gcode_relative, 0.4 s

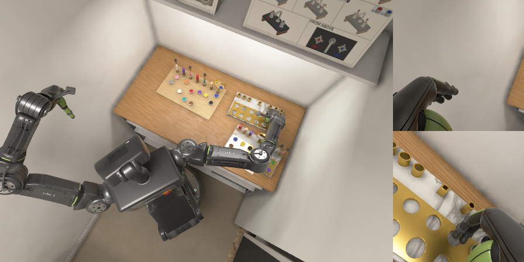R 46 -770 61, -6 9 -99, 63 -77 -11, 42, tips 15 19 124, 24 76 126, 7 76 126, -10 40 66, -22 40 59. L 399 127 536, 0 0 -100, -100 0 0, 96, tips 15 12 123, 21 -106 124, 4 -106 125, -13 -107 122, -28 -104 102. Base. Camera -180 -152 1304, 28 -15 -95, -48 -88 0

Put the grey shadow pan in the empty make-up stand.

T1 G91 G1 X72.7 Y66.3 Z8.2 A-0.8 B-0.7 C3.8 S41.2
T1 M100 (middle) -0.9 0.1 0.1
T2 G91 G1 X0.5 Y0.6 Z-0.2
